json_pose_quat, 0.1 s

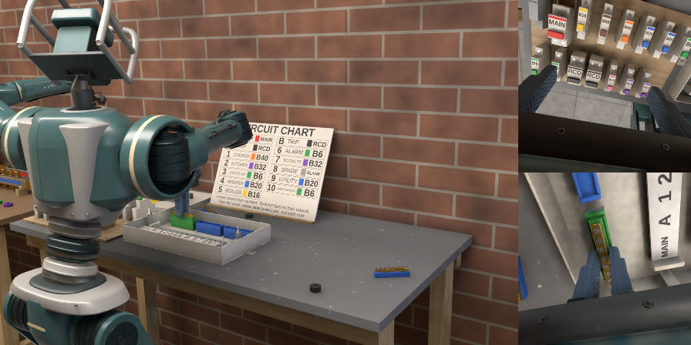R 443 107 45, 0 0 -100, -100 1 0, 13. L 382 433 240, 0 0 -100, 0 -100 0, 110. Base. Camera -846 -1101 569, 79 57 -23, 57 -82 -3
{"right": {"position": [0.443, 0.107, 0.045], "rotation": [0.002, 0.704, -0.710, 0.000], "gripper": 0.013}, "left": {"position": [0.382, 0.433, 0.240], "rotation": [0.000, 1.000, 0.000, 0.000], "gripper": 0.110}, "base": [0.000, 0.000, 0.000]}

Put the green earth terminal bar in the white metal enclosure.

{"right": {"position": [0.443, 0.108, 0.047], "rotation": [0.003, 0.704, -0.710, -0.004], "gripper": 0.030}}
